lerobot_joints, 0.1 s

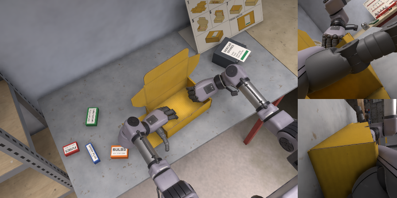R joints 16 -2 82 54 -74 -121, 563 -91 22, 62 28 -74, -26 96 15, 29, tips 16 -9 124, 20 40 116, 5 30 104, -10 30 101, -29 51 107. L joints 23 0 65 66 -82 -90, 516 64 -4, 7 -48 -87, -11 87 -49, 81, tips 118 7 27, 24 -91 126, 5 -88 126, -14 -84 122, -37 -92 108. Torso joints 520. Base. Camera 115 309 1028, 46 -20 -86, -52 -85 -8
{"right_j1.pos": 15.6, "right_j2.pos": -1.8, "right_j3.pos": 82.2, "right_j4.pos": 54.0, "right_j5.pos": -74.3, "right_j6.pos": -120.8, "right_grip.pos": 30, "right_thumb_x.pos": 15.8, "right_thumb_y.pos": -8.7, "right_thumb_z.pos": 124.1, "right_index_x.pos": 20.0, "right_index_y.pos": 39.8, "right_index_z.pos": 116.0, "right_middle_x.pos": 5.0, "right_middle_y.pos": 30.5, "right_middle_z.pos": 103.7, "right_ring_x.pos": -9.6, "right_ring_y.pos": 29.7, "right_ring_z.pos": 101.4, "right_little_x.pos": -29.0, "right_little_y.pos": 51.3, "right_little_z.pos": 107.4, "left_j1.pos": 22.6, "left_j2.pos": 0.1, "left_j3.pos": 64.8, "left_j4.pos": 66.5, "left_j5.pos": -82.3, "left_j6.pos": -89.7, "left_grip.pos": 85, "left_thumb_x.pos": 117.7, "left_thumb_y.pos": 6.9, "left_thumb_z.pos": 27.3, "left_index_x.pos": 24.5, "left_index_y.pos": -90.6, "left_index_z.pos": 125.5, "left_middle_x.pos": 5.0, "left_middle_y.pos": -88.3, "left_middle_z.pos": 125.7, "left_ring_x.pos": -14.1, "left_ring_y.pos": -84.3, "left_ring_z.pos": 121.7, "left_little_x.pos": -37.4, "left_little_y.pos": -91.5, "left_little_z.pos": 108.2, "t1.pos": 519.8, "forward.pos": 0.0, "left.pos": 0.0, "turn_left.pos": 0.0}

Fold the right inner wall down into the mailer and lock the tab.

{"right_j1.pos": 15.3, "right_j2.pos": -0.8, "right_j3.pos": 79.4, "right_j4.pos": 56.3, "right_j5.pos": -72.5, "right_j6.pos": -123.8, "right_grip.pos": 29, "right_thumb_x.pos": 15.7, "right_thumb_y.pos": -8.7, "right_thumb_z.pos": 124.1, "right_index_x.pos": 20.1, "right_index_y.pos": 39.7, "right_index_z.pos": 116.0, "right_middle_x.pos": 5.0, "right_middle_y.pos": 28.0, "right_middle_z.pos": 101.3, "right_ring_x.pos": -9.7, "right_ring_y.pos": 25.8, "right_ring_z.pos": 97.7, "right_little_x.pos": -29.1, "right_little_y.pos": 51.8, "right_little_z.pos": 107.9, "left_j1.pos": 22.7, "left_j2.pos": 0.3, "left_j3.pos": 62.1, "left_j4.pos": 68.2, "left_j5.pos": -82.2, "left_j6.pos": -91.0, "left_grip.pos": 83, "left_thumb_x.pos": 117.7, "left_thumb_y.pos": 7.3, "left_thumb_z.pos": 27.0, "left_index_x.pos": 24.8, "left_index_y.pos": -90.5, "left_index_z.pos": 125.6, "left_middle_x.pos": 5.0, "left_middle_y.pos": -84.3, "left_middle_z.pos": 123.7, "left_ring_x.pos": -13.8, "left_ring_y.pos": -84.0, "left_ring_z.pos": 121.7, "left_little_x.pos": -38.0, "left_little_y.pos": -92.0, "left_little_z.pos": 108.0, "t1.pos": 518.0, "forward.pos": 0.0, "left.pos": -0.1, "turn_left.pos": 0.0}
